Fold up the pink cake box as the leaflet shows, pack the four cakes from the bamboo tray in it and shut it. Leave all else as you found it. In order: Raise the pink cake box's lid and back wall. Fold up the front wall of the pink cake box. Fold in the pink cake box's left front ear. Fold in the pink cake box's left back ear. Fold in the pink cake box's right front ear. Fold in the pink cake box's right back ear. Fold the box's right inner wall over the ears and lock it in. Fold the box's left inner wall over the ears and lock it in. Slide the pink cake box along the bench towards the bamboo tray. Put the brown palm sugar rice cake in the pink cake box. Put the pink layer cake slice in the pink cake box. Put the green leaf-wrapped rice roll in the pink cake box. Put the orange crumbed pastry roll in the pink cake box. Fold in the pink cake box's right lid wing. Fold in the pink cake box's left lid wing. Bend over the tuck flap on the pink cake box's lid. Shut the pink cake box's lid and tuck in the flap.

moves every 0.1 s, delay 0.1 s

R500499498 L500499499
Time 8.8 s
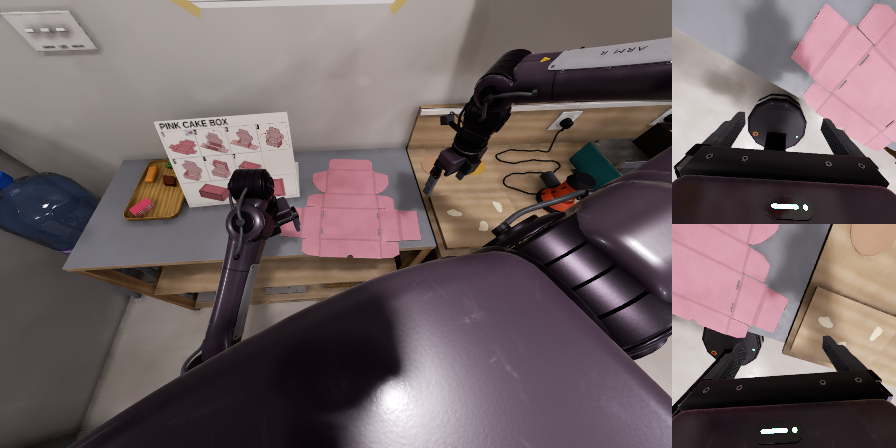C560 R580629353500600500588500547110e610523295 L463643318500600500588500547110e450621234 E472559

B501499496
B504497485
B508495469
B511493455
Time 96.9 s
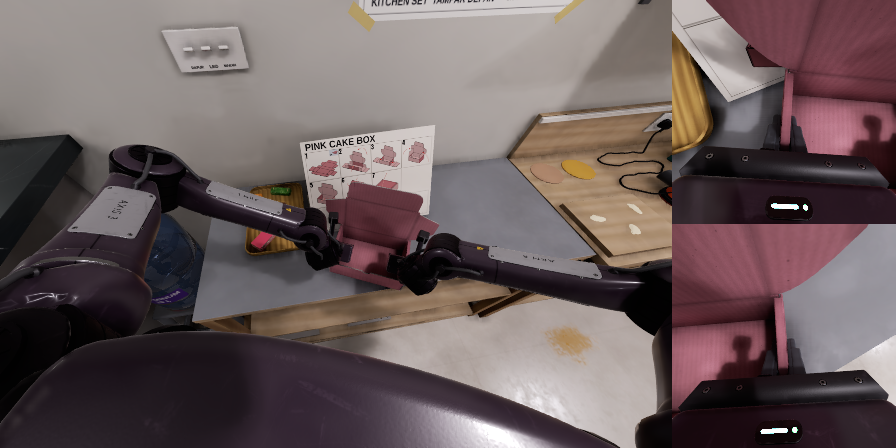C555 R556663324516583554596500473009e615574266 L505663339516581556596500472010e427567314 E513554

B497517495
B498510497
hold
hold
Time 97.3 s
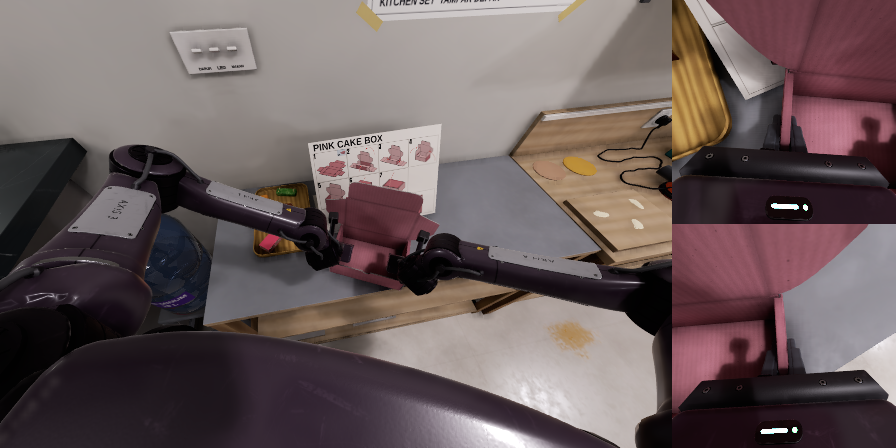C555 R556663324516583554596500473010e615574266 L506663338516581556596500472010e427568314 E513554

hold
R496499502500498500490 L495499498500498500490
R491499506500495500500 L489499497500495500500
R489499508500494500500 L486499497501494500500
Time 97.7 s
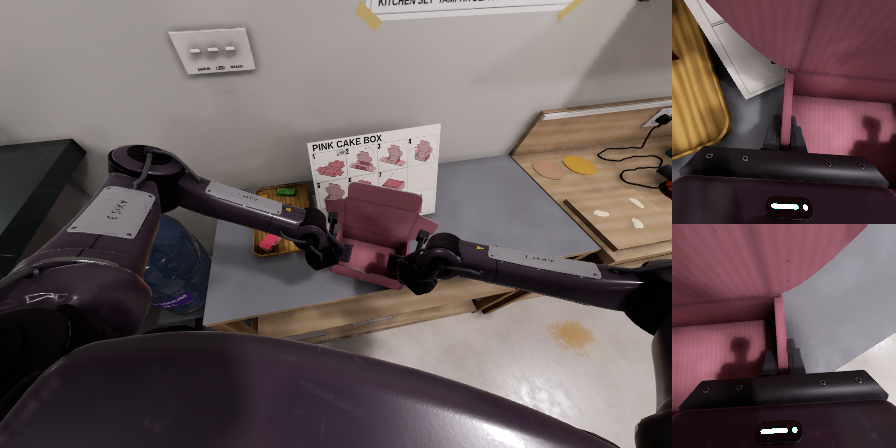C555 R554663325514583554596500474010e613574266 L504663338515582556596500473010e425568314 E513554

R490499507500495499500 L488499497501495500500e494506496
R494499504500497500500 L493499498500497500500e494505497
R498500501501499500517 L498500499500499500517
L500500500
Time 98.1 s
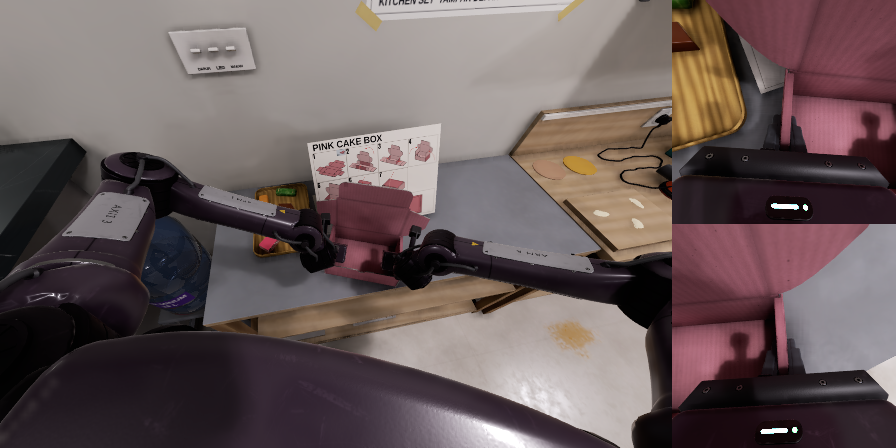C555 R551663328510583555598500481009e613574268 L500663338511582557598500481009e423570312 E513554

L500501501498500500500
R500499501495500501500 L500500503492500501500
R500496502488500503500 L500497503487500503500
R499485499482500504500e493491511 L500486498481500504500
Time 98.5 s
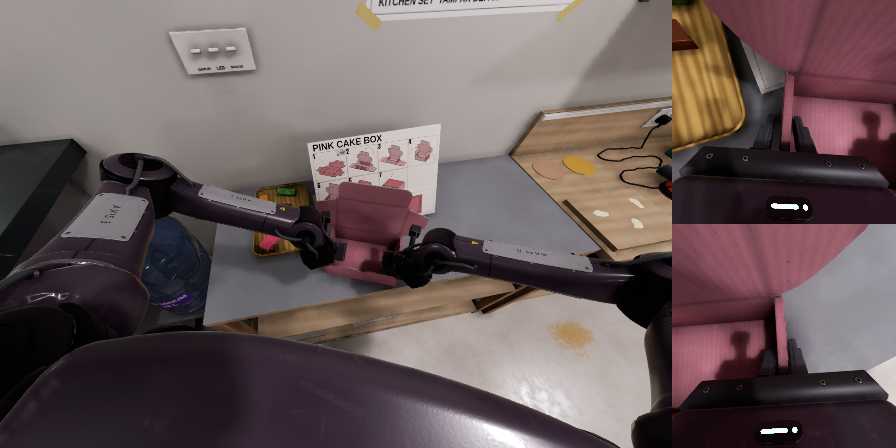C555 R551663328510585552598500481020e612574269 L499663339511584553598500480026e423570312 E513554

R499473493478499504514e492484514 L498473492477501505514
R501457487476493503500e495473513 L492457488476507506500
R508449485477486504460e502454508 L484449485478514507514e496458504
R525458488483484510500e520455487 L467459488486519505500e480456496
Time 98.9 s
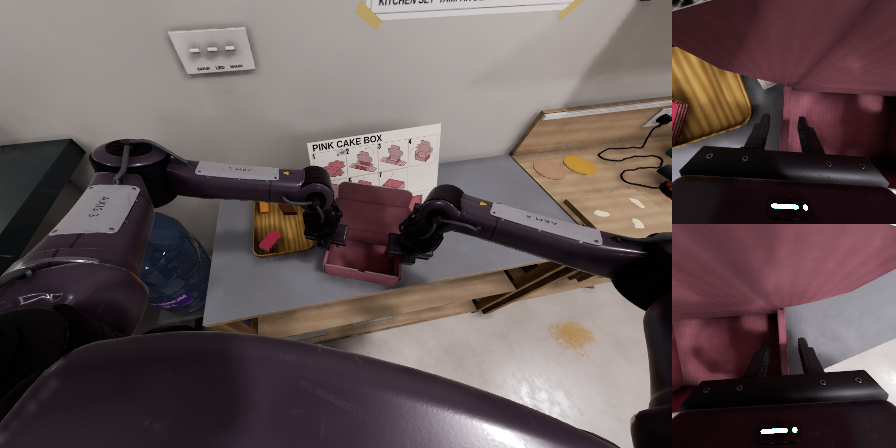C555 R551652325503597523599500485040e610567272 L498652336506597523597500476040e424563313 E513554

R541473492489485517500e533476465 L453477495495522502500e460471482
R546482501492485522500e528491466 L455493513499527500500e462488480
R542485513493485524500e511494485 L464502533500532499500
R525488528494488521500e489490514 L473507542501530498500
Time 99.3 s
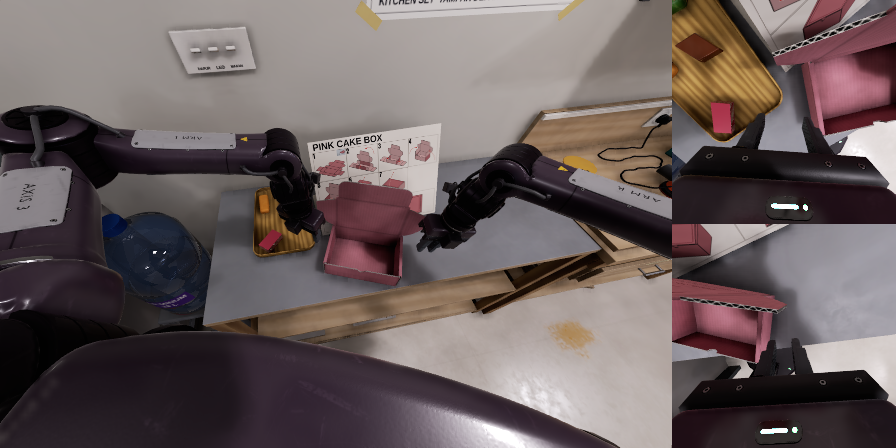C555 R568637325473596500596527510007e622553262 L479641339507599509580500439054e408550307 E513554

R507491538494490518500e471486539 L478508543501527498500
R498491535496492513500e462487541 L478507543501527499500
R499492518499496506500 L476506546502530498500
R500496502 L475506548502533498500
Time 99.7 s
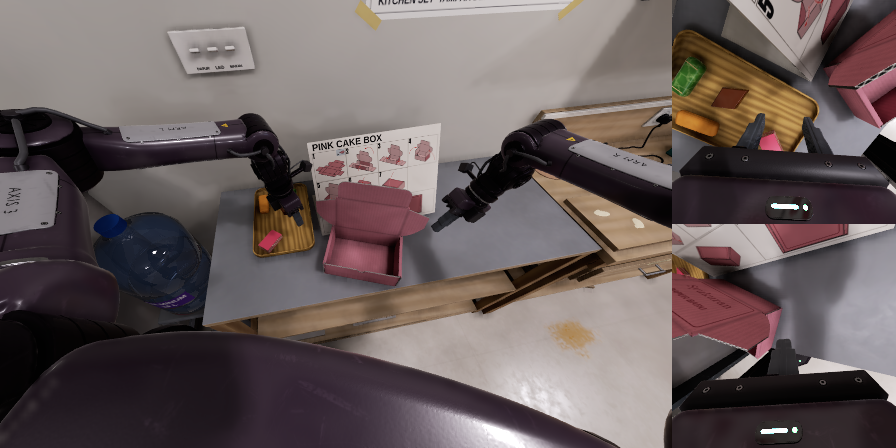C555 R572633338452587488584550520000e611548273 L469644357513599505547498412054e409549306 E513554

L476507548502533498500
L480506542502528499500
L489503524502516500500
hold
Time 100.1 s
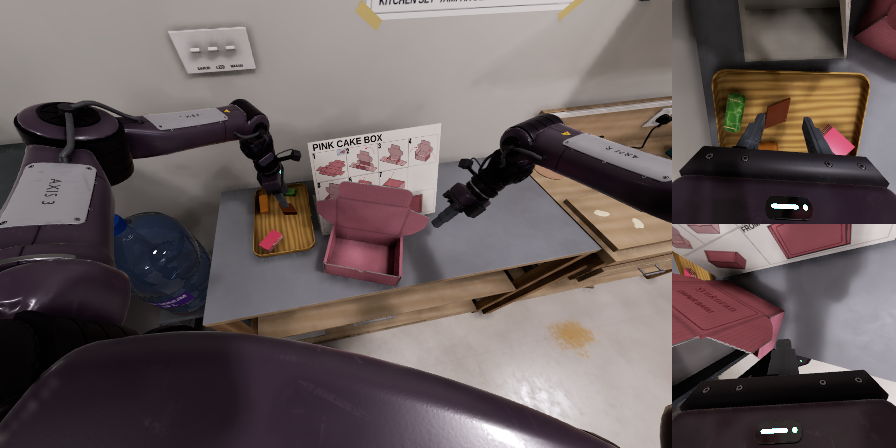C555 R572633338451587488584550520000e611548273 L459647378517598500504499400054e420550312 E513554

L499499499
hold
L500499498
hold
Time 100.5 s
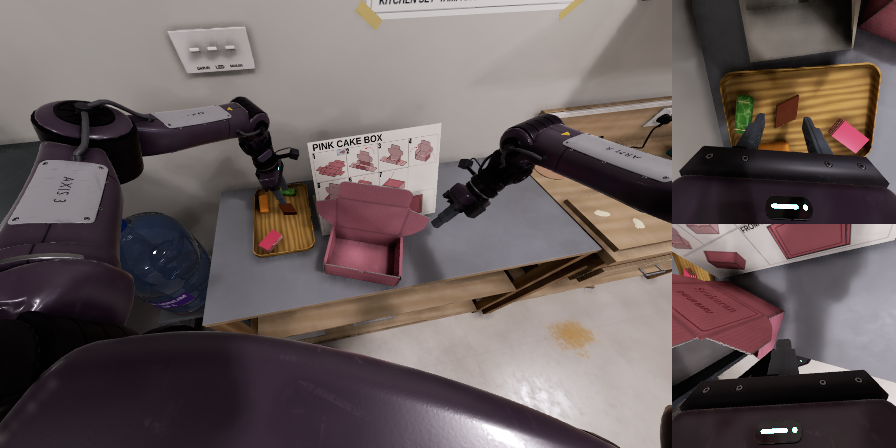C555 R572633338451587488584550520000e611548273 L459647378517599501503500400054e420550312 E513554

hold
R500500498
hold
hold
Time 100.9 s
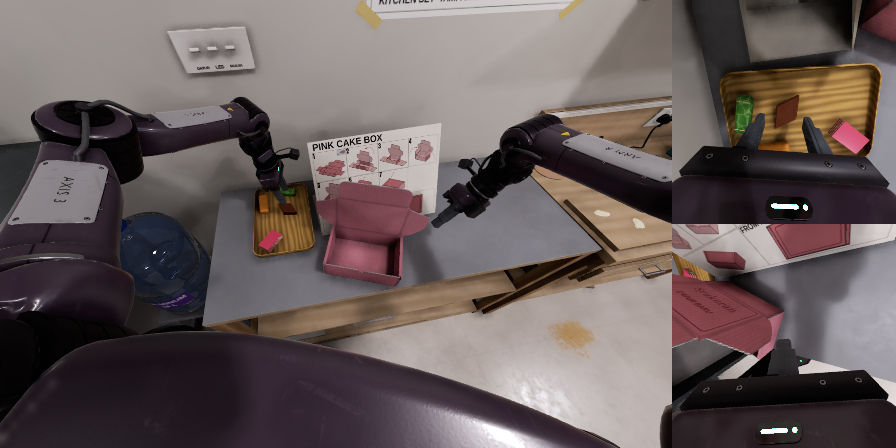C555 R572633338451587488584550520000e611548273 L459647378517599501503500400054e420550312 E513554

R500499498
hold
L500500498
hold
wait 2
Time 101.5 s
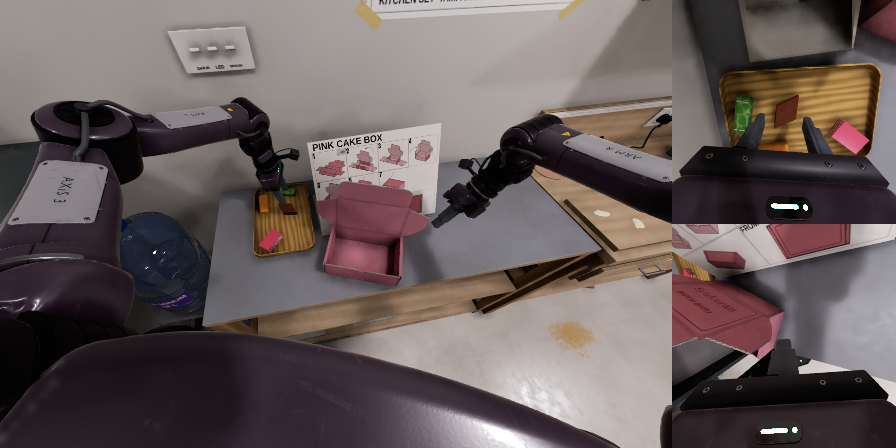C555 R572633338451587488584550520000e611548273 L459647378517599501503500400054e420550312 E513554

hold
hold
L499498499
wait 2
L500519496500502499500
L500538494500503499500
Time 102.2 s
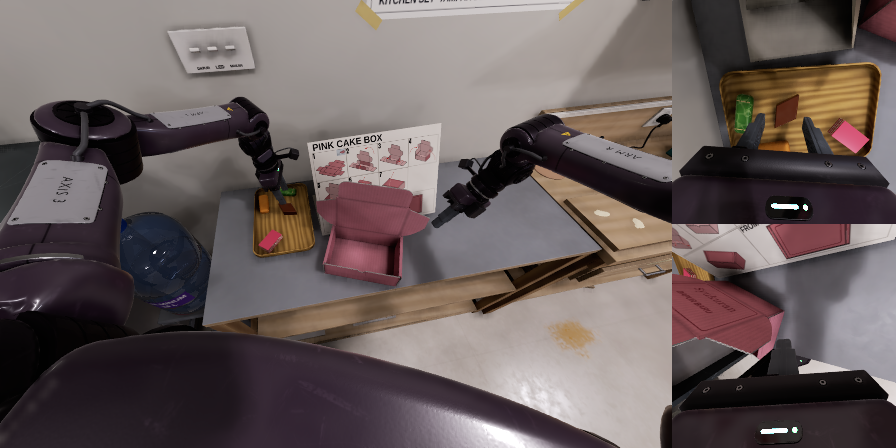C555 R572633338451587488584550520000e611548273 L459648378517598501502500400054e420550312 E513554

L500540495500502500500
L500529498
L500516498
hold
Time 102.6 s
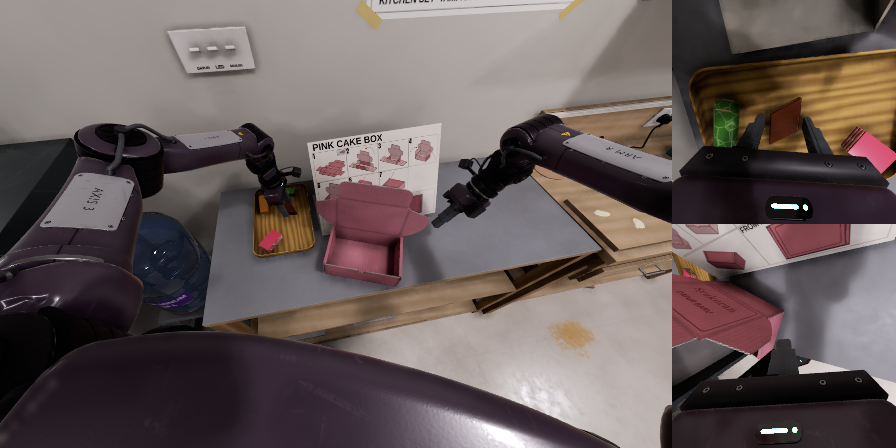C555 R572633338451587488584550520000e611548273 L459664376518598500500500400054e423559313 E513554

hold
L500498498500500500497
hold
hold
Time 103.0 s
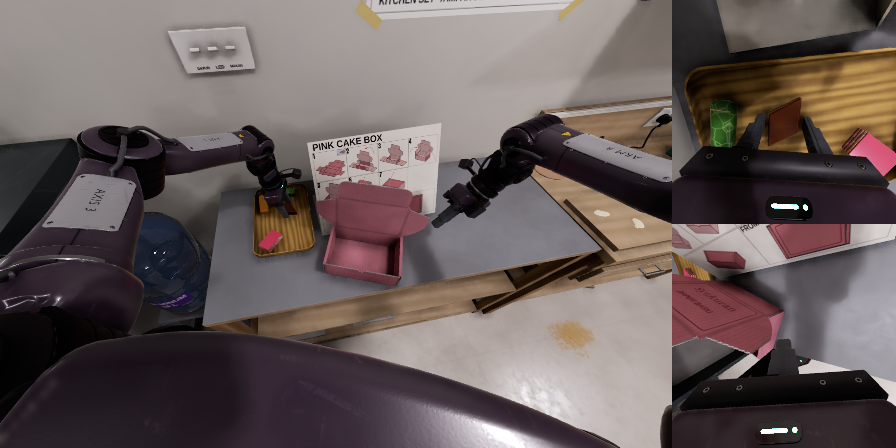C555 R572633338451587488584550520000e611548273 L459664377518598500500500400054e423559313 E513554

hold
L500499499500500500497
hold
L500499498500500500497
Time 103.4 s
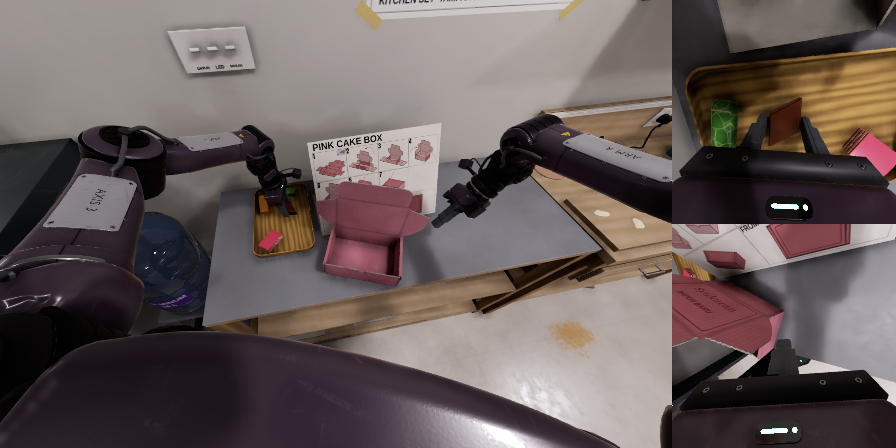C555 R572633338451587488584550520000e611548273 L459664377518598500500500400048e423560313 E513554

hold
L500499498500500500497
hold
L500499499500500500497
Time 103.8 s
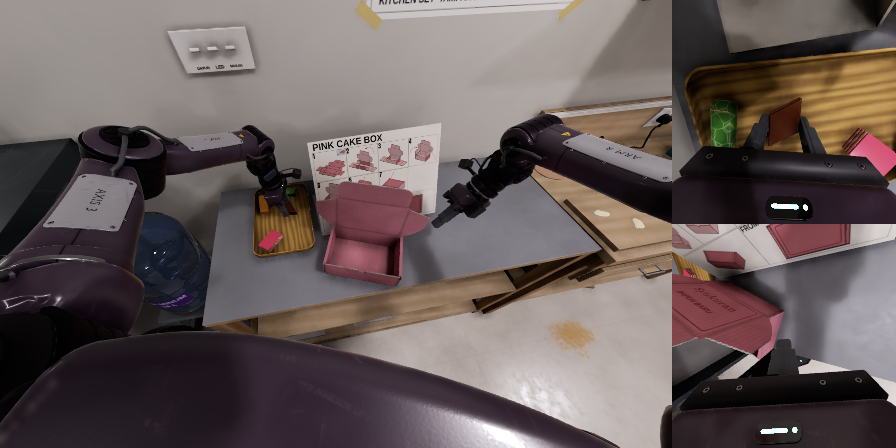C555 R572633338451587488584550520000e611548273 L459664377518598499500500400042e423560313 E513554

hold
L500499498
L500499498500500500497
hold
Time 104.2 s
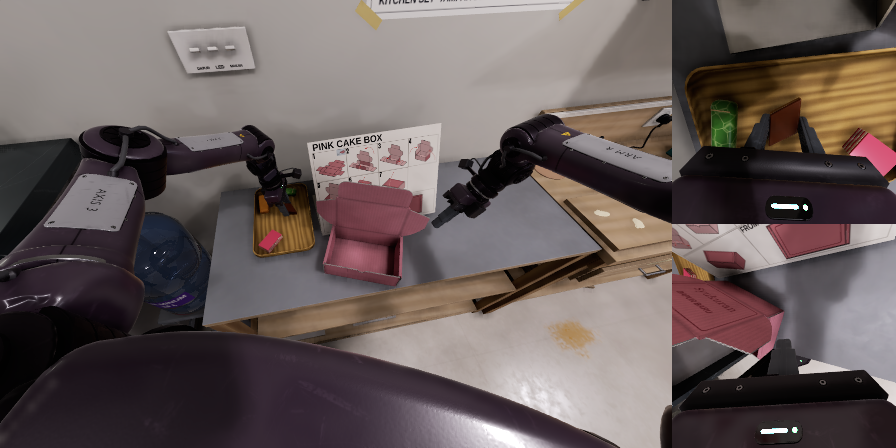C555 R572633338451587488584550520000e611548273 L459664377518598499500499400039e423560313 E513554

hold
L501475496501500500497
L503452492500498500500
L507452481500489500500e477476491
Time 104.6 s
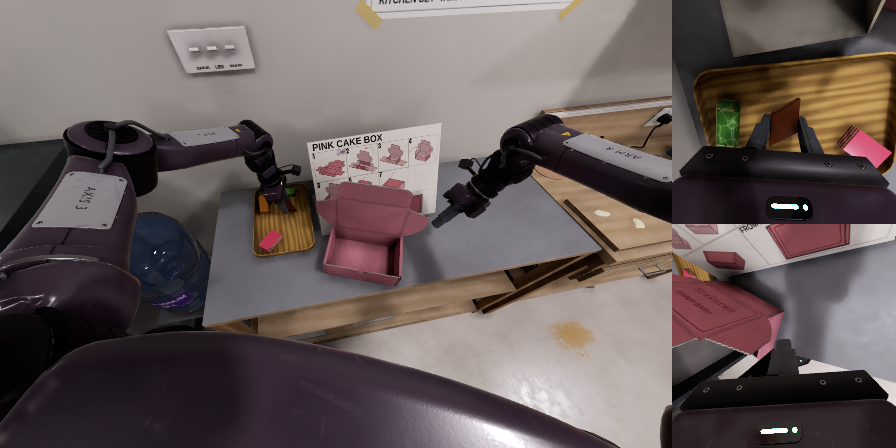C555 R572633338451587488584550520000e611548272 L460657376518598500500500400038e421557312 E513554

L513467468500479500497e473484486
L517480459500471500500
L520489453500468500500
L521492451499467500500
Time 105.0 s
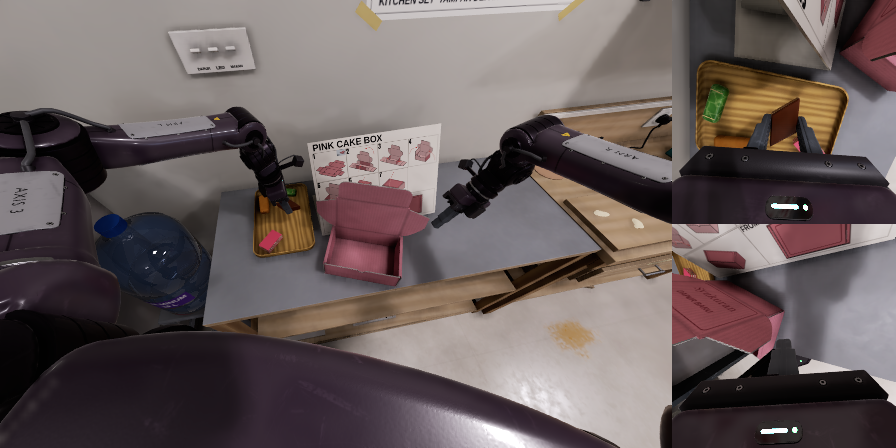C555 R572633338451587488584550520000e611548273 L466644362516598507534500406036e408550306 E513554

L522492450499466500497
L524493452500466500500
L528493456500467499500e510501508
L537495466500474499500e526499518
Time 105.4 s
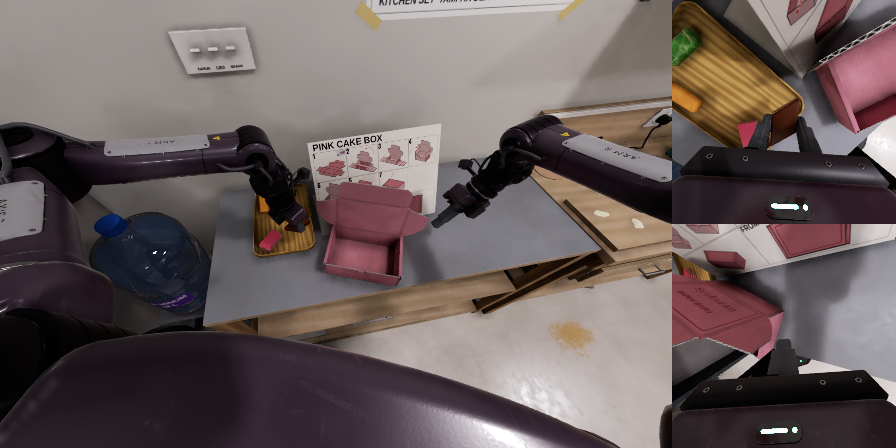C555 R572633338451587488584550520000e611548274 L478641339511598515580500440035e404552303 E513554

L546497478500482500500e541502527
L553499488500487500500e551503529
L557500494500490499497e556502525
L557500496501491499500
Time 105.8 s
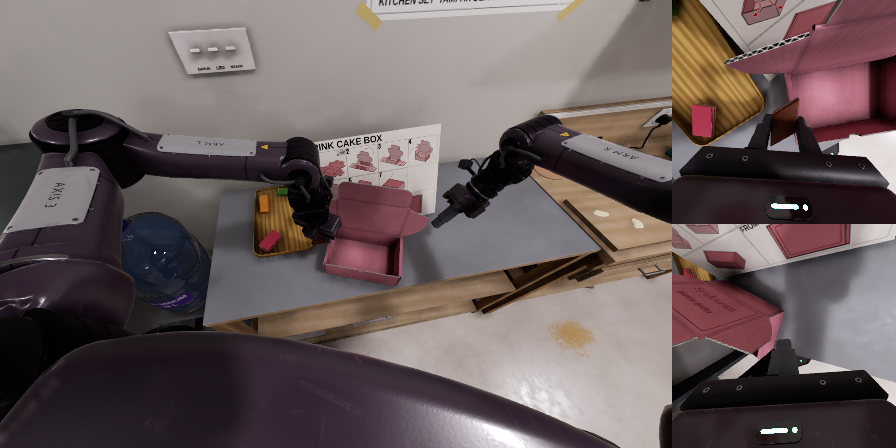C555 R572633338451587488584550520000e611548273 L500641332508598517591500459034e425553314 E513554

L556499495501491499500
L557499495501491499500e563496509
L556501496501491499500e563492503
Re497501504 L554508497501491499500e561503497
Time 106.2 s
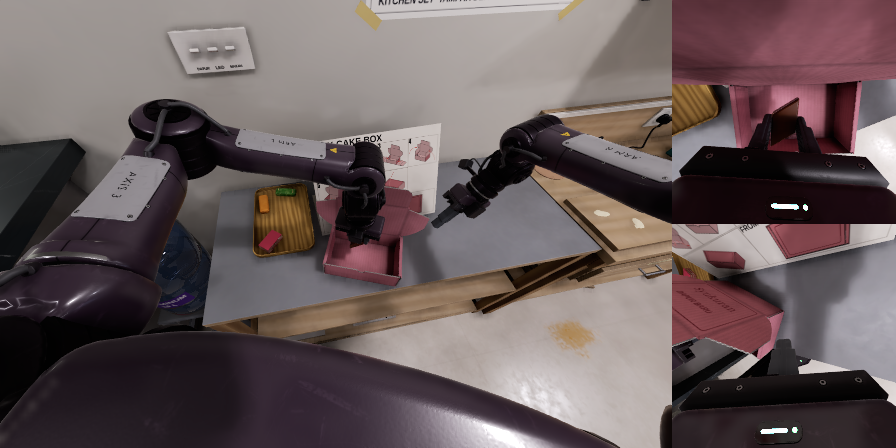C555 R572633338451587488584550520000e611548273 L523641331506598519596500471034e445553318 E513554

L548514497501491500500e555511493
L529510498
hold
L497499500
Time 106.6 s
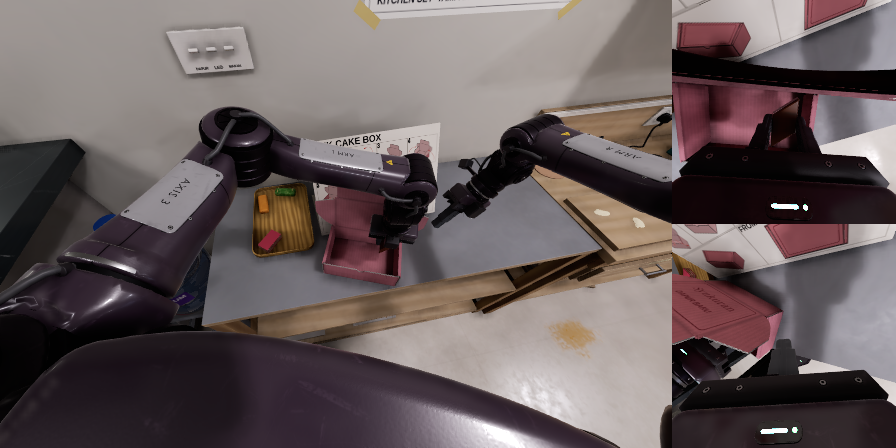C555 R572633338451586488584550520000e610548273 L539645330503598520598501481033e466554316 E513554

L497499499500500499500
hold
hold
hold
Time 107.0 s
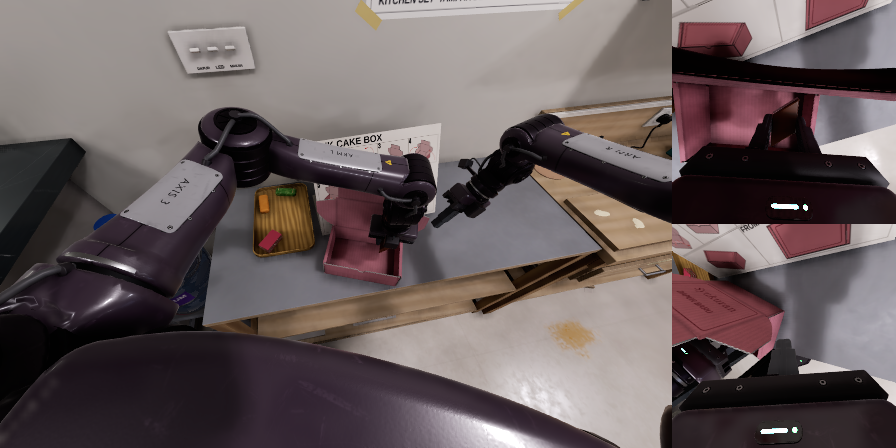C555 R572633338451587488584550520000e611548273 L539645330504598520598500481033e467555316 E513554

hold
hold
hold
hold
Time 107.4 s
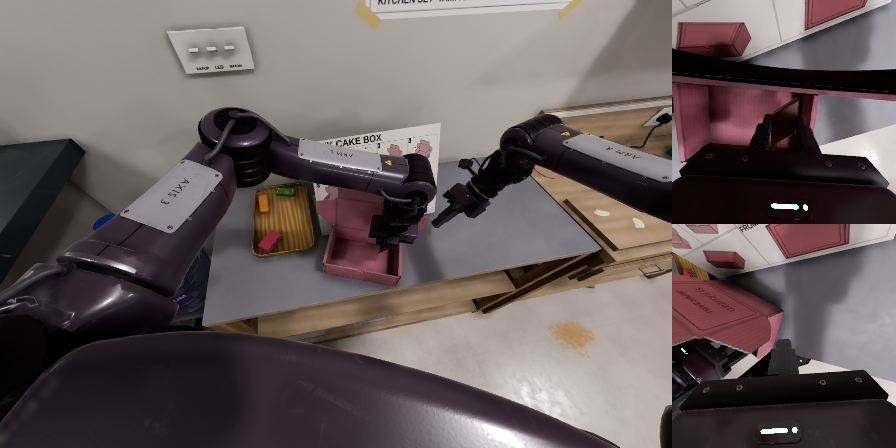C555 R572633338451587488584550520000e611548273 L539645330504598520598500481033e466555316 E513554

L498499500
hold
L498499500
hold
hold
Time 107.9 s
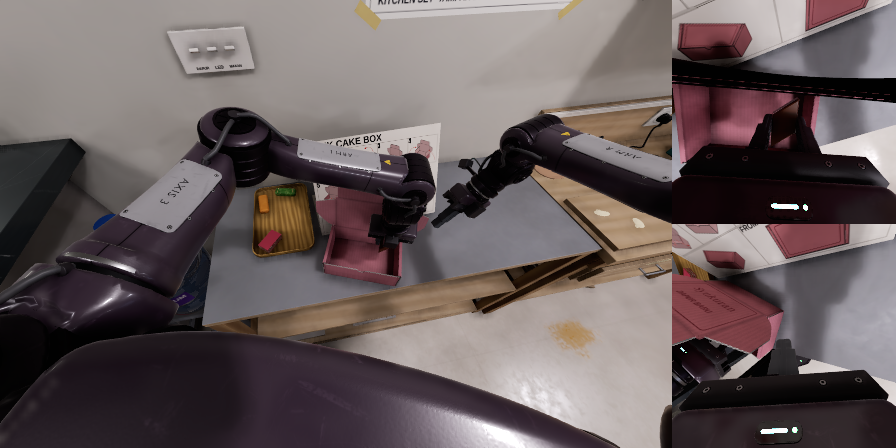C555 R572633338451586488584550520000e611548273 L539645331504598520598500480033e466555317 E513554

hold
L499516499499500500500
L499532499498499500500
L499536498498499500500
L500532499499500500500
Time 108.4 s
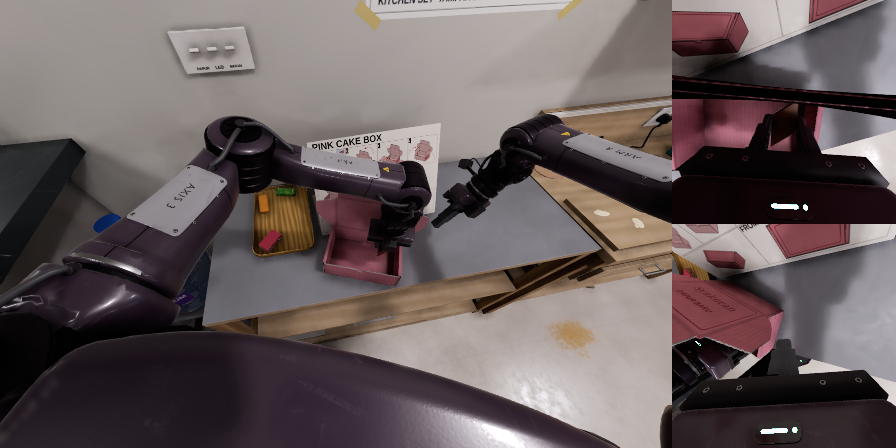C555 R572633338451587488584550520000e611548273 L539654331504598518598500482033e468561316 E513554

L499524499
L498515499500500500513
L498507499
L499502499
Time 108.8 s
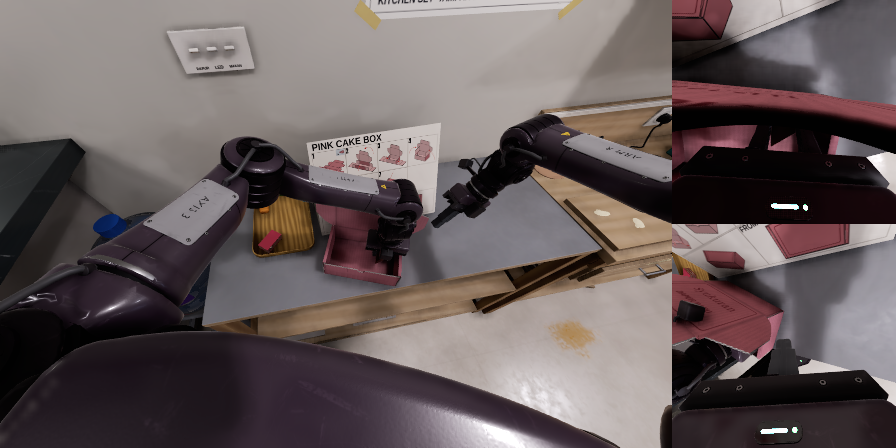C555 R572633338451587488584550520000e611548273 L539664331503598517598500481033e469565315 E513554

hold
hold
hold
hold
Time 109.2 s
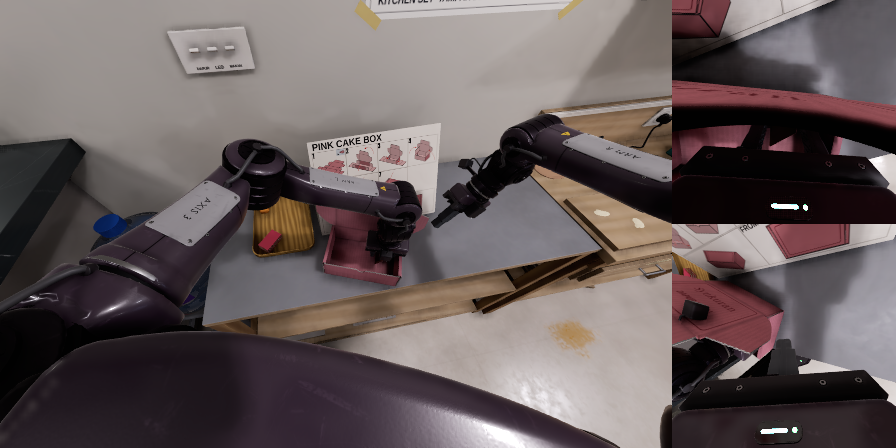C555 R572633338451586488584550520000e611548273 L539664331503598517598500481046e469566315 E513554

hold
L482493503e485491505
L466487507
L461484509
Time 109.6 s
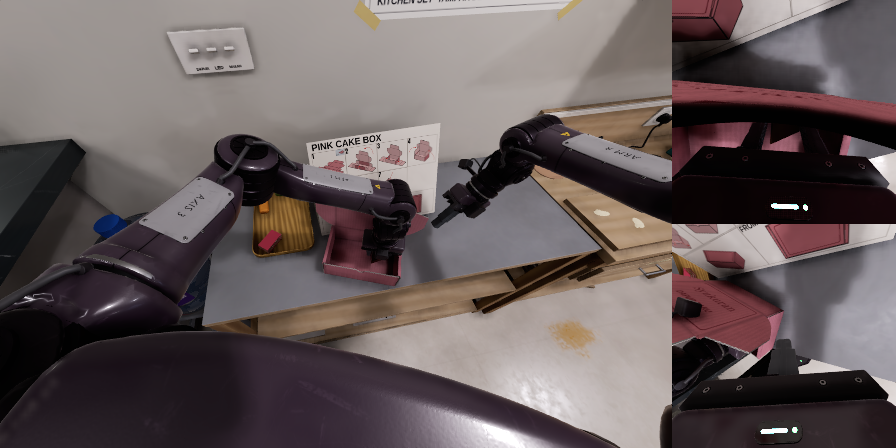C555 R572633338451586488584550520000e610548273 L534663332503598518598500481046e466565316 E513554

L463482508
L472469506501500500500
L478459503501501500508e476476502
L472460499500505500500e468475500
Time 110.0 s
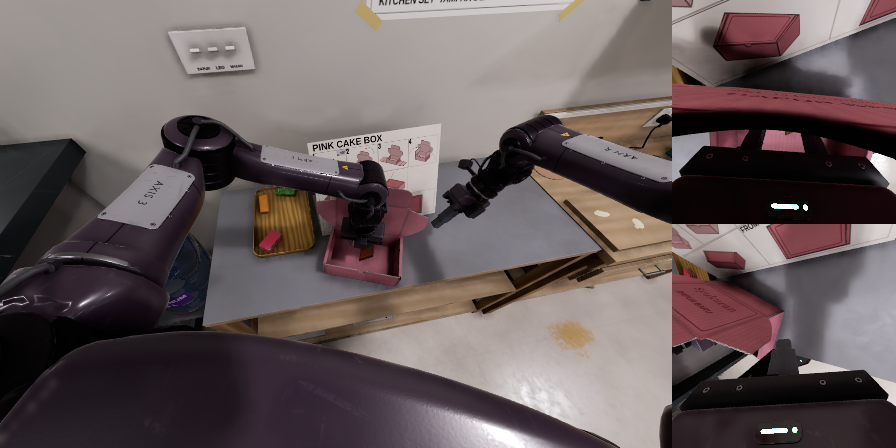C555 R572633338451587488584550520000e611548273 L521652335504598519598500481046e451558318 E513554

L461469495498509501500e457481496
L450482493497511501500e451488492
L444492493496512501500e447493487
L442498494496513502500e449495483
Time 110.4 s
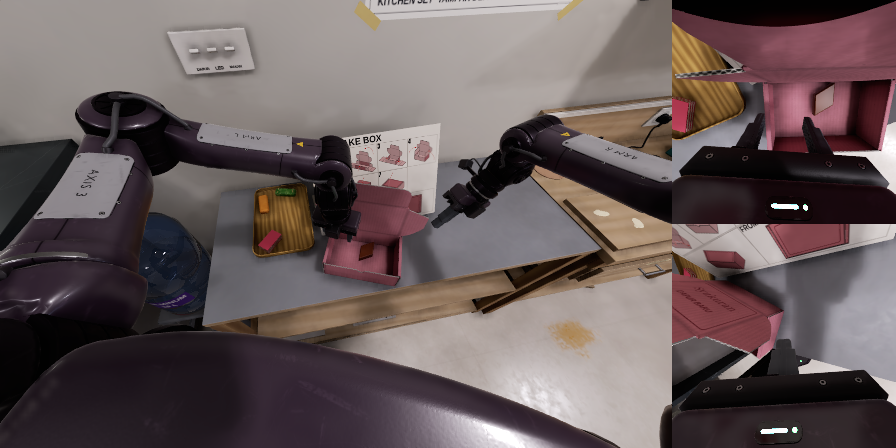C555 R572633338451586488584550520000e611548273 L502641333505599515595500467054e432549317 E513554

L442499496497513502500e449497478
L444502502498510501500e453500475
L445506508500507500500e456503472
L446509514502504499500e460505470
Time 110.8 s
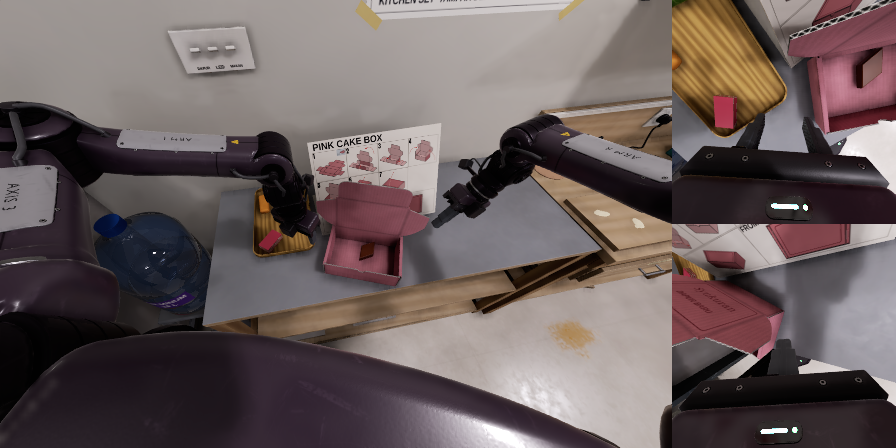C555 R572633338451587488584550520000e611548273 L477641333506599511588500452054e409548307 E513554

L447512518503503499500e468505472
L448513521503503499500
L452511519503502499500
L470507510
